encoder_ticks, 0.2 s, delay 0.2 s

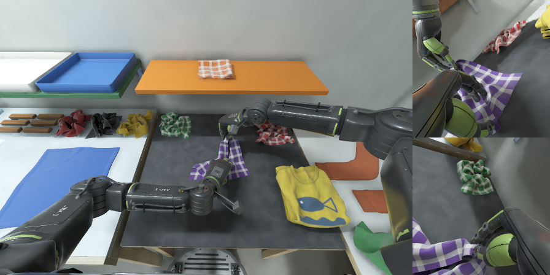R joints 86 33 -105 88 76 -37 17, 558 -77 94, 0 0 -100, 71 70 0, 0, tips 16 39 125, 25 50 125, 8 51 126, -10 43 56, -22 41 51. L joints 44 20 -91 111 -15 -70 78, 414 -68 29, 37 -16 -92, -83 38 -40, 40, tips 15 -19 124, 24 -75 126, 6 -74 126, -10 -40 66, -22 -39 60. Torso joints 463. Base. Camera 102 0 609, 66 1 -75, 2 -100 0
3026,2429,858,3046,2917,1626,2241,0,16,39,125,25,50,125,8,51,126,-10,43,56,-22,41,51,2553,2279,1009,3310,1878,1254,2939,40,15,-19,124,24,-75,126,6,-74,126,-10,-40,66,-22,-39,60,463,0,0,2048

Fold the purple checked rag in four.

3025,2431,858,3051,2912,1626,2246,0,18,64,114,21,40,120,5,39,120,-10,43,56,-21,41,51,2547,2281,1005,3306,1871,1259,2939,41,15,-19,125,25,-75,126,6,-74,126,-10,-40,66,-21,-39,60,463,0,0,2048
